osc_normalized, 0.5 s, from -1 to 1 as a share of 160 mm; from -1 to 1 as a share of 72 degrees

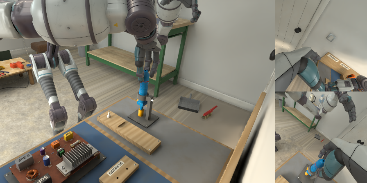R 762 51 195, 0 0 -100, -34 94 0, 40, tips 21 28 153, 34 88 154, 9 89 154. L 667 301 401, 36 -84 -40, -83 -48 27, 119, tips 21 14 152, 30 -130 154, 6 -130 154. Camera 1217 -395 488, -64 58 -50, 64 77 8

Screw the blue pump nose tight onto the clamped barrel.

[0.000, 0.001, 0.000, 0.000, 0.000, 0.000, 0.51, 0.003, 0.041, 0.000, 0.000, -0.036, 0.000, 0.000, -0.036, 0.000, 0.000, 0.000, 0.000, 0.000, 0.000, 0.000, -1.00, 0.000, 0.000, 0.000, 0.000, 0.000, 0.000, 0.000, 0.000, 0.000]
